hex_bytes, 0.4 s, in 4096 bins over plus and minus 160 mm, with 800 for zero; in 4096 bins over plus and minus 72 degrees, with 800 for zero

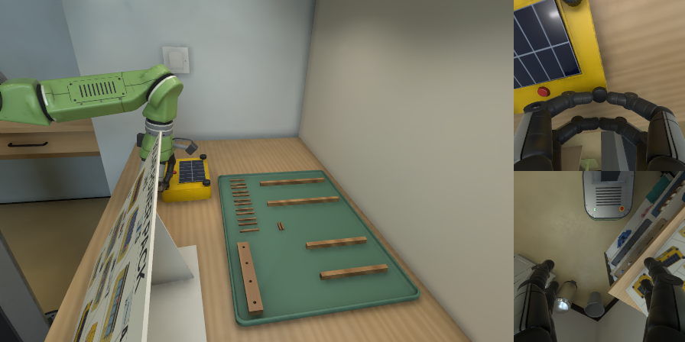R -450 179 54, 0 100 0, 68 0 73, 126, tips 18 -74 147, 18 74 147, -18 74 147, -18 -74 147. L -238 390 601, -16 99 0, -3 0 -100, 15, tips 19 16 131, 18 -16 131, -18 -7 126, -18 7 126. Base. Camera 1237, 2 49 87, 100 -5 0

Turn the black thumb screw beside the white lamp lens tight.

8008008008008008000008008008008008008008008008008008008008037FD804800800807DAB80387583580075884F8007E480C80081B80C800800800
